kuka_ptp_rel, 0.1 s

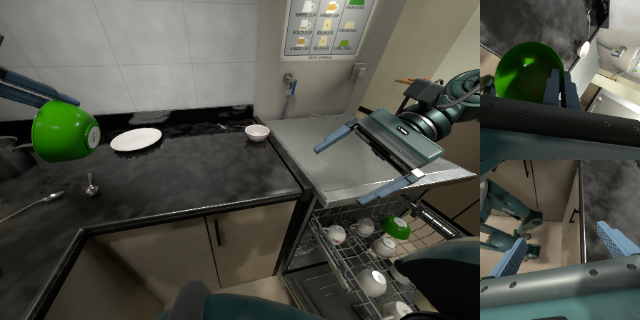R joints 55 106 -41 125 -28 72 93, 292 -263 1025, 7 78 -62, 95 15 29, 110. L joints 98 63 -54 112 106 -80 93, 440 192 1140, 49 -56 -67, 37 -57 74, 5. Torso joints 283. Base. Head -14 37. Camera 114 -21 1226, 78 -19 -60, -24 -97 0

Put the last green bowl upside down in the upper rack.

R: PTP_REL {A1 -0.61, A2 -4.92, A3 1.58, A4 0.14, A5 -0.84, A6 -2.88, A7 3.86}
L: PTP_REL {A1 0.08, A2 -2.14, A3 -0.19, A4 1.56, A5 -1.56, A6 1.72, A7 5.98}
L: GRIP(4.6)
